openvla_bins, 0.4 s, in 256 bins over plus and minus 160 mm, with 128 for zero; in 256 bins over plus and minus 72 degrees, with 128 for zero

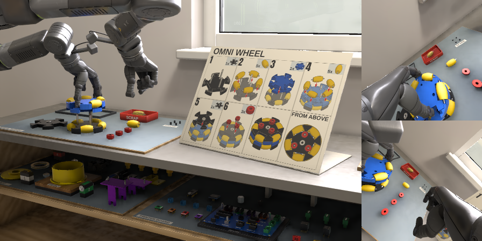R -122 -65 1330, 0 97 23, 34 -21 92, 26, tips 16 19 106, 17 75 107, 6 44 74, -10 40 66, -21 39 59. L -288 -61 1467, 0 98 22, -41 20 -89, 87, tips 15 4 124, 23 -97 125, 6 -97 125, -10 -43 56, -22 -42 51. Base. Camera 361, -1 -98 -22

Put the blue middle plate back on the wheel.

128 128 128 128 128 128 69 128 128 128 128 128 128 128 128 128 128 128 128 128 128 128 127 130 129 128 128 128 192 128 128 128 128 128 128 128 128 128 128 128 128 128 128 128 128 128 128
